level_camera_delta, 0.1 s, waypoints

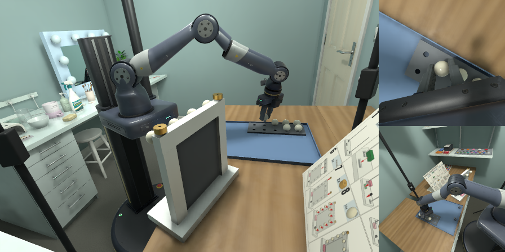R 314 398 856, -11 97 23, 90 0 43, 28. Base. Camera 454, -5 43 90, 99 12 0

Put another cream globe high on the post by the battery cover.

R480446486492496484473 B500500500
